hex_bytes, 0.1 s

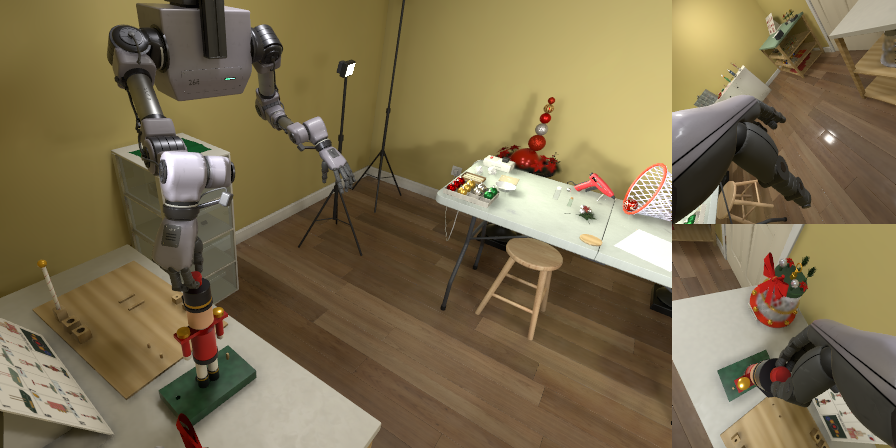R -251 541 657, 5 94 34, -13 34 -93, 20, tips 14 28 124, 22 62 125, 5 64 125, -12 43 56, -28 40 51. L 41 659 1387, 15 99 1, -64 9 76, 96, tips 15 12 123, 26 -105 124, 5 -106 125, -16 -106 122, -40 -102 103. Base. Camera 898, 4 51 86, 100 -7 0

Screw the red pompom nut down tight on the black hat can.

8028097FD7F08DFA82F17800800800800800800800800800800800800800800800800800800800800800000800800800800800800800800800800800800800800800800800800
